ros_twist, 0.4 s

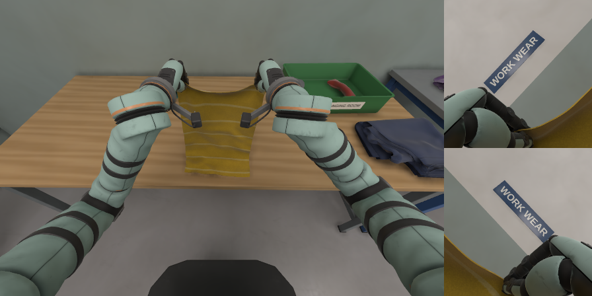R 544 -93 308, 70 6 -72, 71 6 70, 0, tips 14 36 105, 17 42 105, 6 40 106. L 544 96 309, 70 -6 -71, -71 6 -70, 0, tips 12 -34 105, 18 -42 106, 5 -39 105. Base. Head 0 43. Camera 152 0 541, 62 0 -78, 0 -100 0

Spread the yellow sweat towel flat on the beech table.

right_twist: {linear: {x: 0.104, y: -0.001, z: -0.094}, angular: {x: -0.02, y: 0.26, z: 0.00}}
right_gripper: {position: 0.000}
right_thumb: {thumb_x: 0.000, thumb_y: 0.000, thumb_z: 0.000}
right_index: {index_x: 0.000, index_y: 0.000, index_z: 0.000}
right_middle: {middle_x: 0.000, middle_y: 0.000, middle_z: 0.000}
left_twist: {linear: {x: 0.103, y: -0.002, z: -0.094}, angular: {x: 0.02, y: 0.25, z: 0.01}}
left_gripper: {position: 0.000}
left_thumb: {thumb_x: 0.000, thumb_y: 0.000, thumb_z: 0.000}
left_index: {index_x: 0.000, index_y: 0.000, index_z: 0.000}
left_middle: {middle_x: 0.000, middle_y: 0.000, middle_z: 0.000}
cmd_vel: {linear: {x: 0.000, y: 0.000}, angular: {z: 0.000}}
head: {pan: 0.00, tilt: 0.00}
